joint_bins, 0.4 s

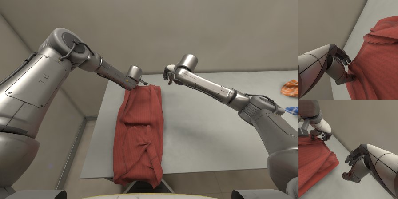R joints 51 42 -51 103 37 -67 45, 728 -126 962, 9 4 -100, 93 35 10, 33, tips 15 26 134, 25 75 135, 7 75 135, -11 75 131. L joints 95 26 -131 79 48 -40 90, 792 110 864, 8 34 -94, -97 25 0, 42, tips 14 -21 134, 25 -81 135, 7 -79 136, -11 -80 131. Torso joints 752. Base. Head 0 49. Camera 136 -1 1447, 66 0 -75, 0 -100 0

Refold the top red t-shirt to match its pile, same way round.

128 128 128 128 128 128 128 81 128 128 128 128 128 128 128 128 128 128 128 128 129 129 128 129 129 128 128 107 128 127 128 128 129 128 128 128 128 128 128 128 128 128 128 128 128 128
